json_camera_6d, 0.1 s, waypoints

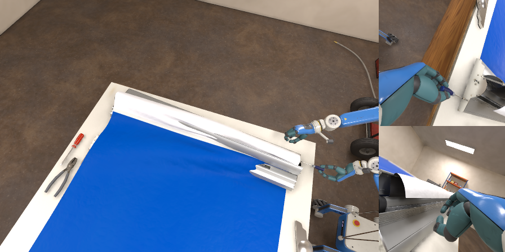R 495 78 1256, -57 62 54, -82 -36 -45, 2, tips 18 34 106, 18 60 108, 7 43 74. L 658 212 1229, -88 -31 36, 10 -86 -49, 7, tips 15 -36 125, 24 -60 125, 7 -57 125. Base. Camera 1161, 4 -52 -85
{"right": {"position": [0.495, 0.078, 1.256], "rotation": [0.081, 0.700, -0.710, -0.818, -0.360, -0.448], "gripper": 0.002, "thumb": [0.018, 0.034, 0.106], "index": [0.018, 0.060, 0.108], "middle": [0.007, 0.043, 0.074]}, "left": {"position": [0.658, 0.212, 1.229], "rotation": [-0.468, 0.396, -0.790, 0.102, -0.864, -0.493], "gripper": 0.007, "thumb": [0.015, -0.036, 0.125], "index": [0.024, -0.060, 0.125], "middle": [0.007, -0.057, 0.125]}, "base": [0.000, 0.000, 0.000]}

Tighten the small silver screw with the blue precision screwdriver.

{"right": {"position": [0.495, 0.079, 1.256], "rotation": [0.081, 0.700, -0.710, -0.818, -0.360, -0.448], "gripper": 0.002, "thumb": [0.018, 0.034, 0.106], "index": [0.018, 0.060, 0.108], "middle": [0.007, 0.043, 0.074]}, "left": {"position": [0.656, 0.214, 1.231], "rotation": [-0.471, 0.383, -0.794, 0.109, -0.869, -0.484], "gripper": 0.000, "thumb": [0.016, -0.043, 0.122], "index": [0.023, -0.053, 0.123], "middle": [0.006, -0.056, 0.125]}, "base": [0.000, 0.000, 0.000]}
